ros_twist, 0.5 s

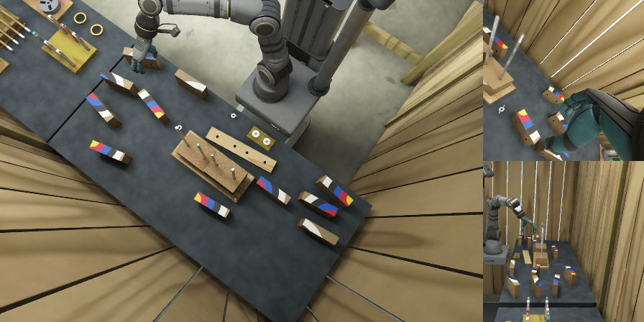R 350 -311 350, -2 -6 -100, 100 -1 -2, 54, tips 13 6 104, 18 72 105, 3 73 105. Base. Camera 575 231 1296, -16 -11 -98, -60 80 0

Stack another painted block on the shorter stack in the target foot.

twist: {linear: {x: 0.157, y: -0.123, z: -0.158}, angular: {x: -0.41, y: 0.05, z: -0.11}}
gripper: {position: 0.054}
thumb: {thumb_x: 0.000, thumb_y: 0.000, thumb_z: 0.000}
index: {index_x: 0.000, index_y: 0.000, index_z: 0.000}
middle: {middle_x: 0.000, middle_y: 0.000, middle_z: 0.000}
cmd_vel: {linear: {x: 0.000, y: 0.000}, angular: {z: 0.000}}
